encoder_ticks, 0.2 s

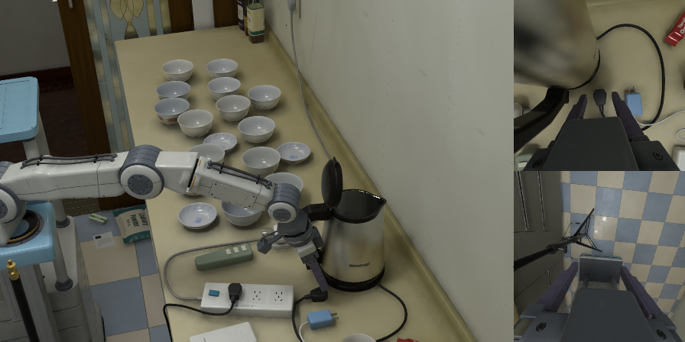R joints -36 23 108 0 49 36, 607 51 178, 0 0 -100, 0 -100 0, 80. L joints 70 72 38 -8 52 24, 488 839 66, 0 33 -94, 100 -1 0, 47. Torso joints 759. Camera 1640 454 1199, -80 17 -57, 24 97 -4
1641,2309,3280,2048,2603,2455,80,2845,2872,2479,1955,2636,2318,47,759

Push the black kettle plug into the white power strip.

1640,2309,3280,2048,2603,2456,80,2845,2874,2479,1954,2632,2317,47,759
